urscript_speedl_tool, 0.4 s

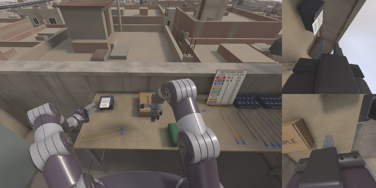R 86 704 466, -5 100 1, 2 1 -100, 0. L -354 672 557, 45 18 87, -2 -98 22, 35. Base. Camera 837, 0 69 72, 100 0 0

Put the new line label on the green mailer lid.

speedl(in_tool([0.001, 0.000, 0.000, 0.00, 0.00, 0.00]), a=5) # right
rq_move(255) # right
speedl(in_tool([0.006, -0.041, 0.034, 0.00, 0.00, 0.00]), a=5) # left
rq_move(160) # left
set_base([0.000, 0.000, 0.000])
